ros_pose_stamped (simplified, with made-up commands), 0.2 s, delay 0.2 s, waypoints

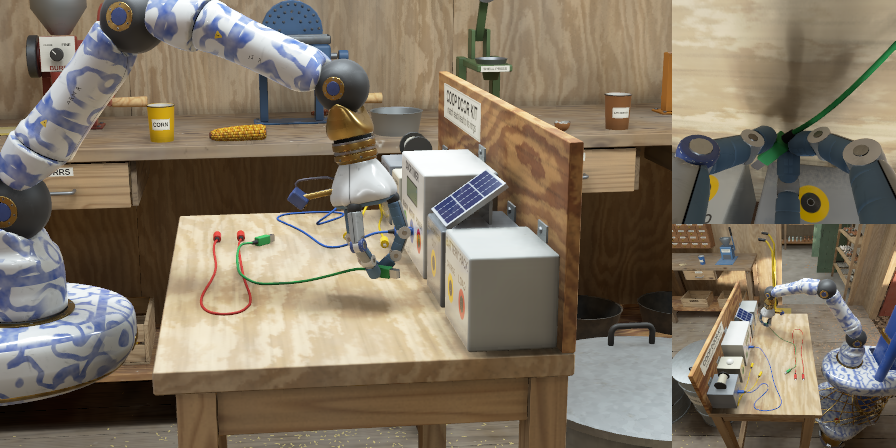R 574 -231 56, 17 -13 -98, 55 84 -2, 7, tips 0 -15 145, 8 7 143, -5 7 142. Base. Camera 305 -1695 474, 14 96 -23, 99 -15 -1
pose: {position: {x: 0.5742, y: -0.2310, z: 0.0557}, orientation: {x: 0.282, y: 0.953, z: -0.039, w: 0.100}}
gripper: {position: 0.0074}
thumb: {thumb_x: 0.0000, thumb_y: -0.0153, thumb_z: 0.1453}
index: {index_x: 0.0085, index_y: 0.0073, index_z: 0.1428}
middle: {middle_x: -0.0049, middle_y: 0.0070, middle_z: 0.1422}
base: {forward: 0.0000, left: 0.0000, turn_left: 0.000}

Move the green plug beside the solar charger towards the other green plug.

pose: {position: {x: 0.5221, y: -0.1728, z: 0.0657}, orientation: {x: 0.137, y: 0.986, z: -0.023, w: 0.087}}
gripper: {position: 0.0000}
thumb: {thumb_x: 0.0000, thumb_y: -0.0003, thumb_z: 0.1378}
index: {index_x: -0.0045, index_y: -0.0022, index_z: 0.1348}
middle: {middle_x: 0.0061, middle_y: -0.0035, middle_z: 0.1342}
base: {forward: -0.0002, left: -0.0001, turn_left: 0.000}
